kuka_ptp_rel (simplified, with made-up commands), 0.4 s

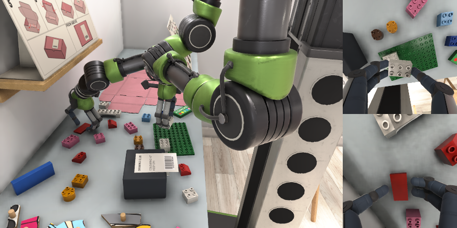R joints -20 10 64 -34 -40 -127, 558 -89 755, 6 0 -100, -98 21 -6, 40, tips 0 -29 129, 12 28 131, -12 29 131. L joints -53 -16 108 30 -64 129, 239 -69 852, 0 -1 -100, -13 -99 0, 44, tips 0 31 145, 12 -30 147, -12 -30 146. Torso joints 729. Base. Camera 103 621 1281, 15 -85 -50, -98 -20 3

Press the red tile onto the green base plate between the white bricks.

R: PTP_REL {A1 0.11, A2 0.42, A3 -0.92, A4 0.32, A5 0.14, A6 -0.23}
R: GRIP(40.1)
L: GRIP(28.9)
